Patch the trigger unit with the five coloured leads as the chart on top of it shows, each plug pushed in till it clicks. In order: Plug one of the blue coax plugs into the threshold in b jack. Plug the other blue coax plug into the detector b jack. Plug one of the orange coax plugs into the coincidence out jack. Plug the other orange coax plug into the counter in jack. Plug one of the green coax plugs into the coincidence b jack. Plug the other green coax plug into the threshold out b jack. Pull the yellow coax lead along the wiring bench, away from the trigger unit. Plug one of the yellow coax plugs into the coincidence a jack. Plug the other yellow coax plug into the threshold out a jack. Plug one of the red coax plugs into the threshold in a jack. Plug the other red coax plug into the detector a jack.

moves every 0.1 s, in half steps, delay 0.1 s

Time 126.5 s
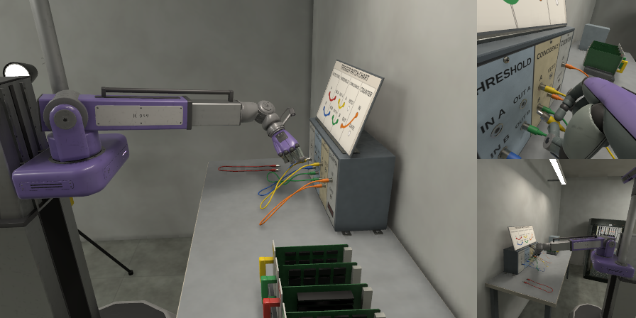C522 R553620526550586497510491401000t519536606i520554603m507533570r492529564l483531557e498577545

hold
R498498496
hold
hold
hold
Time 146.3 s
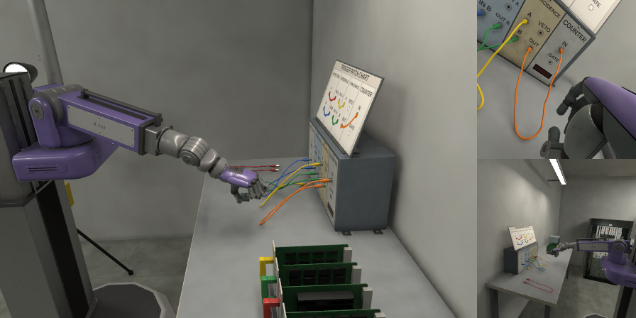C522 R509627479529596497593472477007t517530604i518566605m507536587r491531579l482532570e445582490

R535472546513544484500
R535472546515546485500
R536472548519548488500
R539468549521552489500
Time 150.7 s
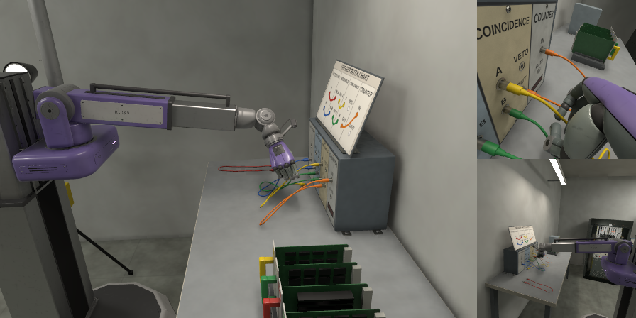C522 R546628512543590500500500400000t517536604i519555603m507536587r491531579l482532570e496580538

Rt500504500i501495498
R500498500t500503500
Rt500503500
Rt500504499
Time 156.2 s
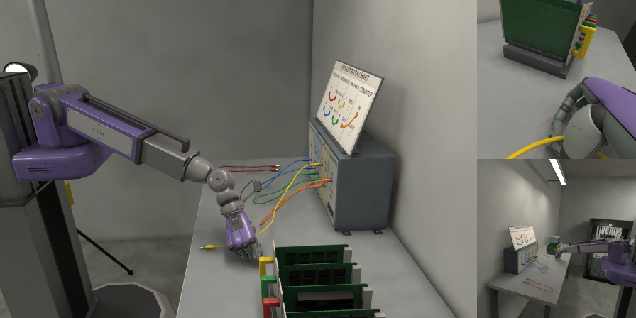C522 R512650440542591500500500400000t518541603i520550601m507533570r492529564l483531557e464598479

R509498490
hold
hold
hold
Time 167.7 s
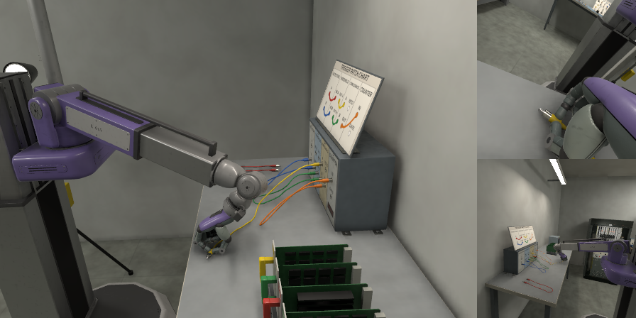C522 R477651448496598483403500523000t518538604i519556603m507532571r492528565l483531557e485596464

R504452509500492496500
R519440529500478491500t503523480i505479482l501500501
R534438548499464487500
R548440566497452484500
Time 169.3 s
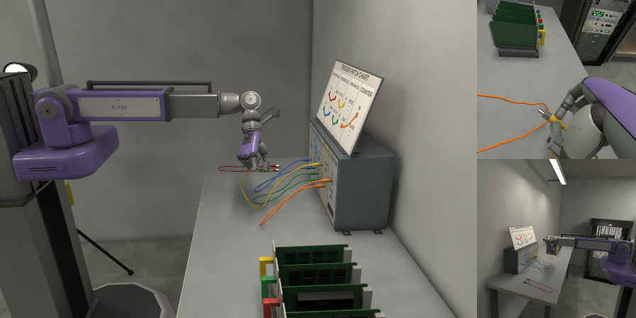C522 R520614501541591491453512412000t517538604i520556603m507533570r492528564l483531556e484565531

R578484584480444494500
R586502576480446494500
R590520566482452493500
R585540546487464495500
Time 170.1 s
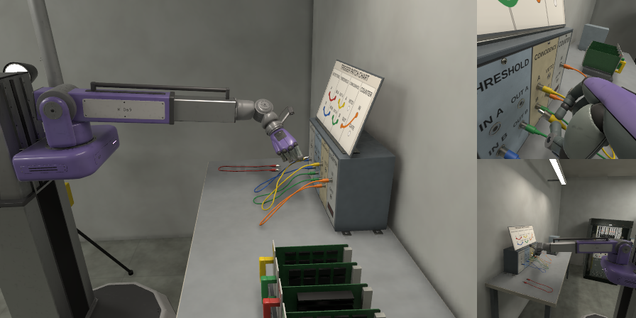C522 R552619526549587497510491401000t518538605i519556604m507533570r492528564l483531556e497577551

R505504496
hold
hold
hold
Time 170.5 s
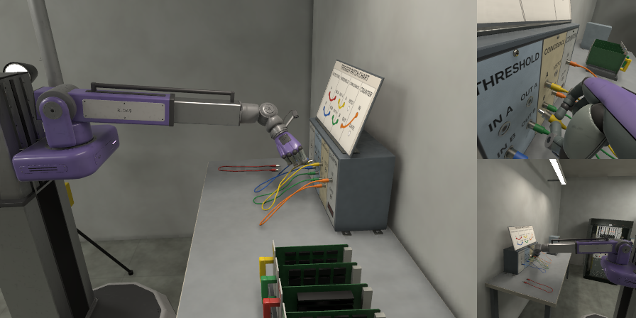C522 R555622526550587497510491401000t518538605i519556604m507533570r492528564l483531556e499579551

R498498496
R498498494
hold
R497496497
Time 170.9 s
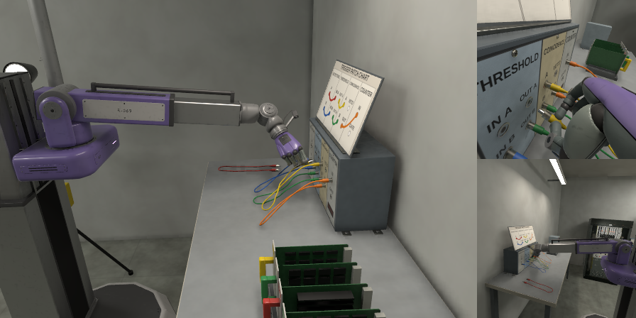C522 R555622526550587497510491401000t518538605i519556604m507533570r492528564l483531556e499579551

hold
hold
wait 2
R506492499
R513488501500502500500
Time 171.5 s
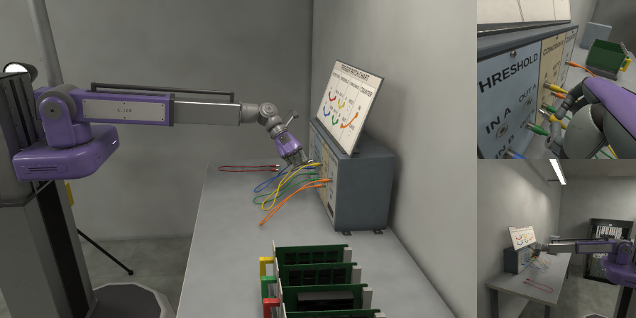C522 R555622526550587497510491401000t518538605i519556604m507533570r492528564l483531556e499579550

R515490500
R513496499
R512498497
R510498498
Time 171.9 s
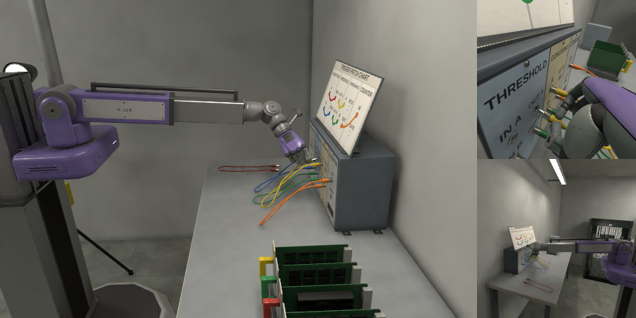C522 R558620526550587497509491401000t518538605i519556604m507533570r492528564l483531556e503578551

R506496498
Rt504524478
hold
hold
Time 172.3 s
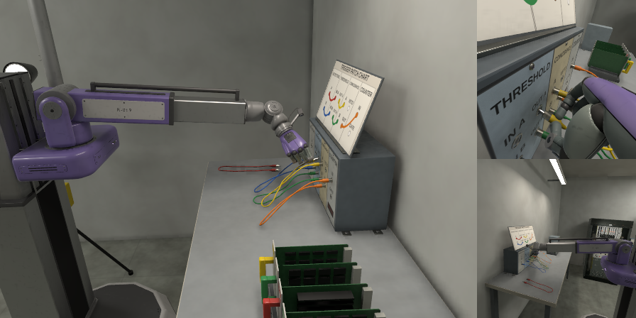C522 R559620526550587497509491401000t518538605i519556604m507533570r492528564l483531556e504578551

R502496499
R502492499
R504488498
R504486500
R506488499
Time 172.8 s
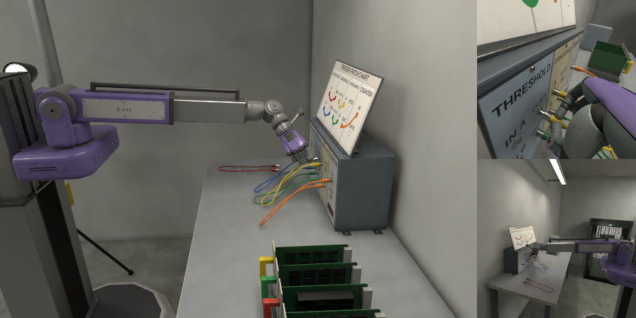C522 R559619526550587497509491401000t517538605i519556604m507533570r492528564l483531556e504577551

R509490500
R509492500
hold
hold
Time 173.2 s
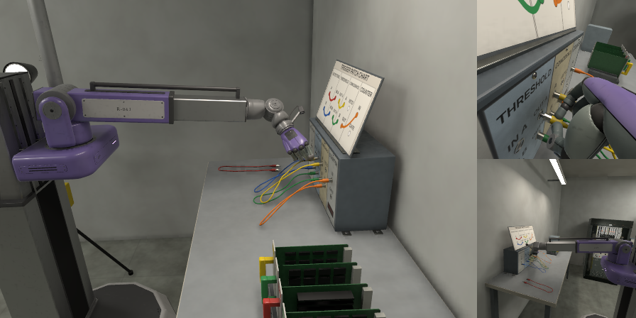C522 R560618526550587496509491401000t516538604i519556604m507533570r492528564l483531556e505576551

hold
hold
R507496501
R508494503
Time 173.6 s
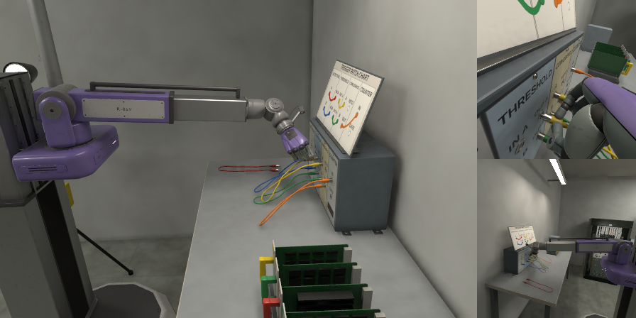C522 R560618526550587496508491401000t516538604i519556604m507533570r492528564l483531556e505576551

R511494504
R514496503
R517496504
R519498503
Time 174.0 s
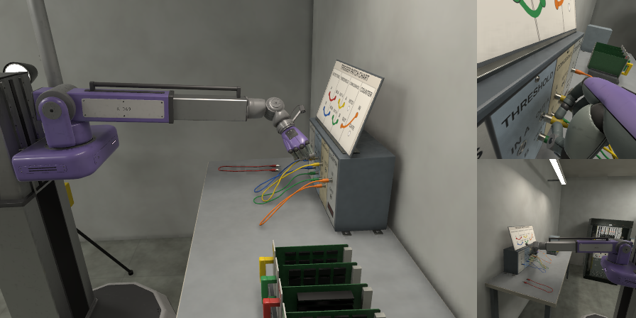C522 R561617526550587496508491401000t515539604i519556604m507533570r492528564l483531556e506576551

R520500502t506522481i506478479
R518500501
R516498502
hold
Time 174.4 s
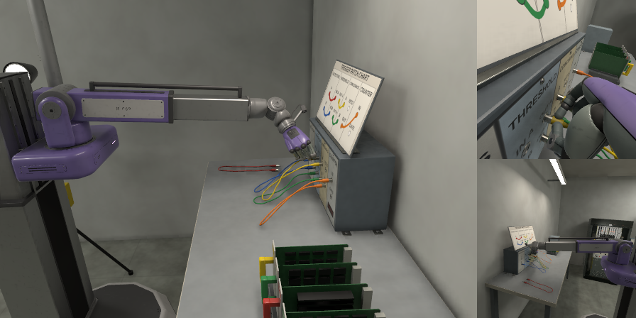C522 R562617526550587496508491401000t515538604i519557604m507533570r492528564l483531556e507576551

hold
R506500499t503513492i503487491
R499498498t501500500i500499500r500500501l500500501
R499498498500500500500t500499500i500501500r500500501l501500500
R497496499r500500499l501500500
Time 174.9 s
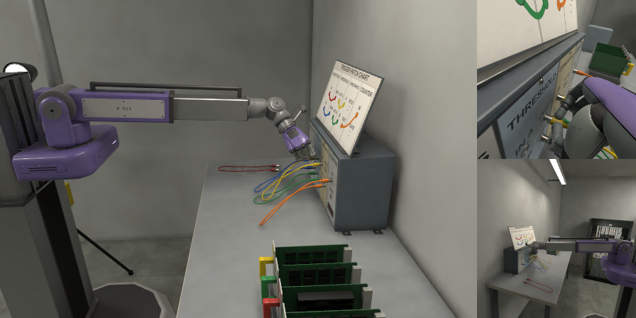C522 R562617526550587496508491401000t515537605i519557604m507533570r492528565l483531557e506575551

R493486499t500499499i500501500r500500499l500500499
R481474502i500501500
R463460510503500501500t500495501i499505501m500500501r500500501l500500501
R447456523503502503500t501492500i499508501m500502505r499501506l500499505
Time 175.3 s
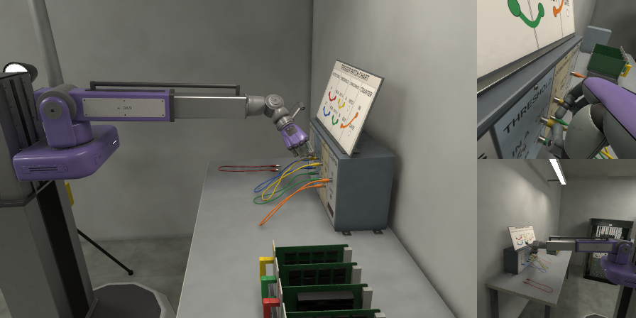C522 R559614527550587496508491401000t515536604i519559605m507533570r493528564l483531556e505573552

R439472555504504505500t502494501m500501510l500500507
R436496589506506508500t502497499m500502512r499503507l500500508
R442518606507508512500r500502507l500502508
R448532612508510514500m500501503r500501506
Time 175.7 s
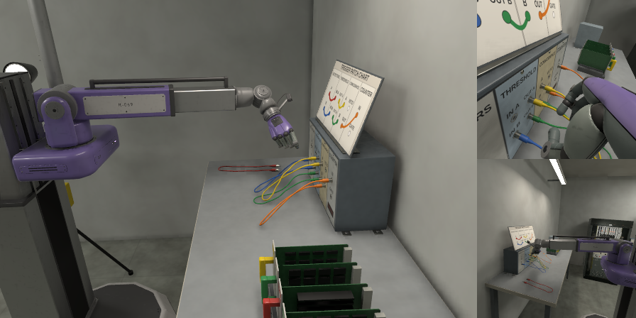C522 R547610540546589498505495400006t517529604i518566606m507534581r492530572l483530564e495567560

R455542611508510514500m499501503l500501505
R459546612506508515500m499501503r500500502
R463550610505508517500l500501502
R465554611506510519500m500501502l500501502
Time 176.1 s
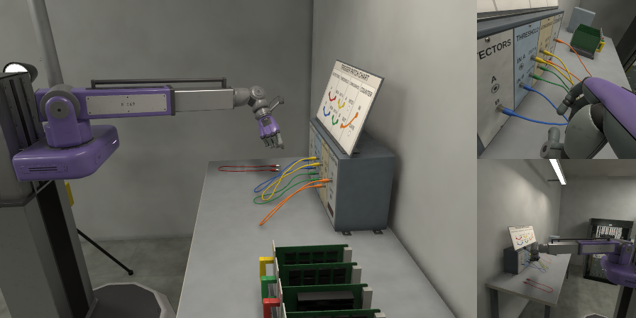C522 R537619563538593499499499400007t517529604i518566606m506536585r492531578l482532569e492571579

R467558608504510520500
R469562605502510521500
R475562592502508521500
R479560572501506517500
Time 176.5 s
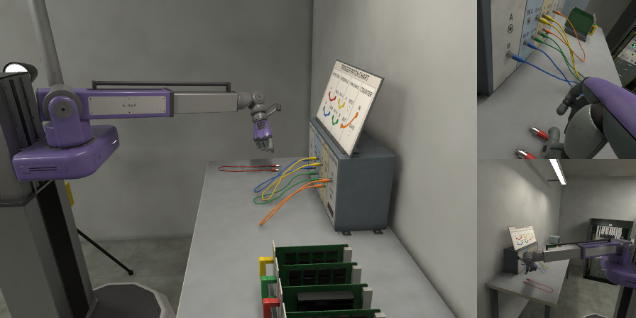C522 R530631585525597498492500400007t517529604i518566606m506536586r492531578l482532570e494579600

R487552545500504511500
R494542520
R497524503
R497506499503500501500
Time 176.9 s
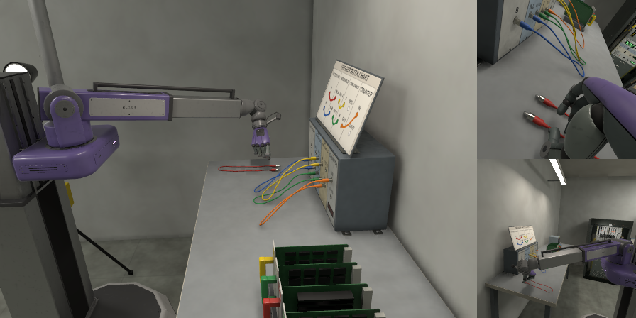C522 R528642593518598498489500401007t517529604i518566606m506536586r492531578l482532570e496588610

hold
hold
R499498498
R507504495
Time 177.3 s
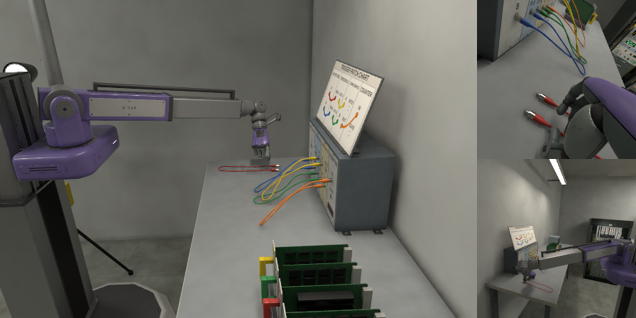C522 R528642593518598499489500401007t517529604i518566606m506536586r492531578l482532570e497589610

R520516487
R523526483498502501500
R519532488
R508530494
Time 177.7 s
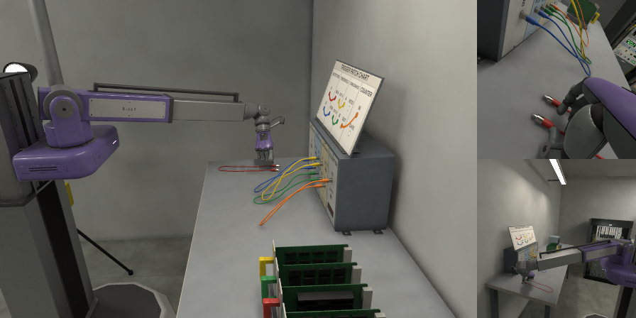C522 R531647591517599498488500401007t517529604i518566606m506536586r492531578l482532570e500592608

R503522497
R498512496
hold
hold
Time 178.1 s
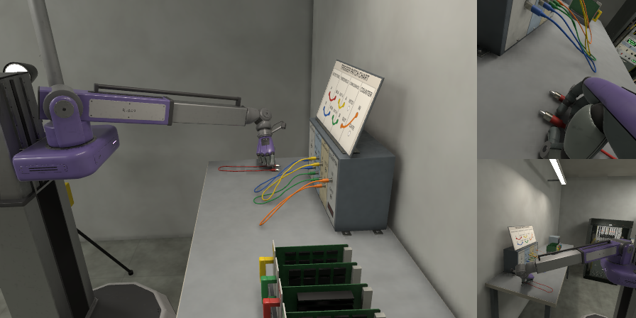C522 R532651591517598498488500401007t517529604i518566606m506536586r492531578l482532570e502597608

hold
Rt500503500i500496499
Rt500505500i500495499
Ri500495499
Ri501495499
Ri501495499
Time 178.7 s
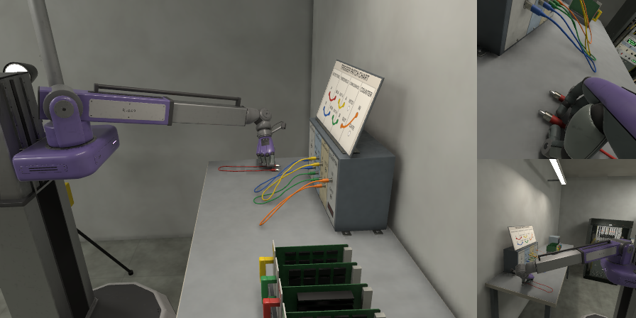C522 R532651591517598498488500401001t517533604i518562605m506536586r492531578l482532570e502597608

Rt500502500i501495499
Rt500503500i500495499
R497500499t501503498i501496498
R497504499t502513492i503488491m500499497r500499497l501500498
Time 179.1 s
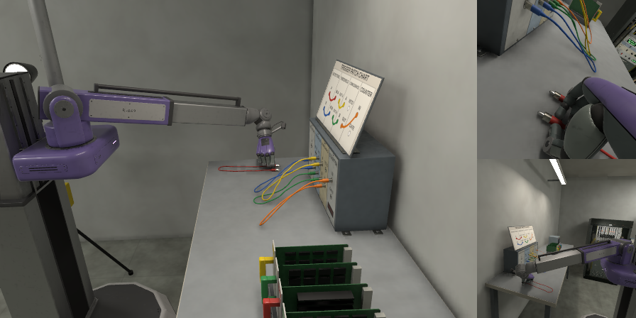C522 R532651591517598498488500401000t517535604i519557604m506536587r492531578l482532570e502597608

R499506498t503521485i505481484m500498496r500499496l501499496
R499506498t503523484i505480483m500498496r500499496
Rt503524483i505480484m500498496r500499496l501499496
Rt503524482m500498496r500499496l501499496
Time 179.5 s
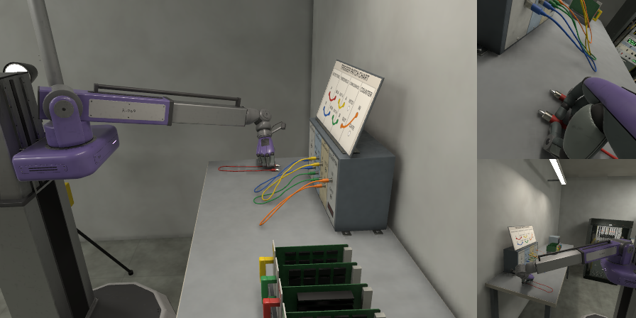C522 R532652591517598498488500401000t518537604i520555602m506535583r492530575l483531567e502597608

Rm500499496r500499496l501500496
Rm500499496r500499496l501500496
Rm500499496r500499496l501500496
Rm500499496r500499496
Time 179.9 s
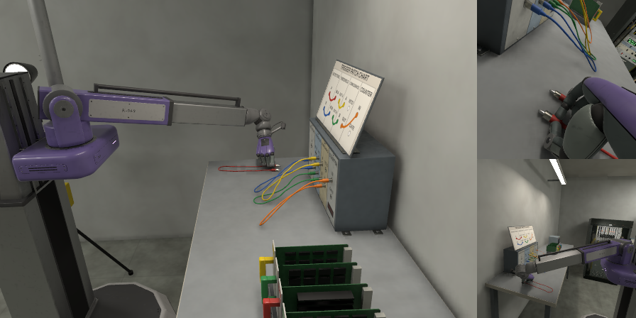C522 R532651591517598498488500401000t518537604i519555602m506533578r492529571l484531562e502597608

Rm500499496r500499496l500500497
Rt503523481m500499496r500500496
hold
Rm500500497
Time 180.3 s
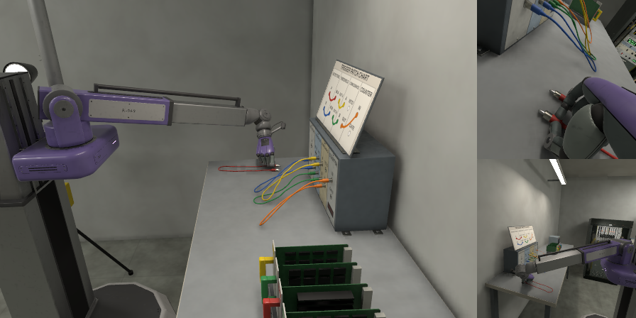C522 R532651591518598498488500401000t518538604i519555602m507532572r492528566l483531557e502597608

Rr500501498
hold
R499498498
R499494498
R498486496
R498468496
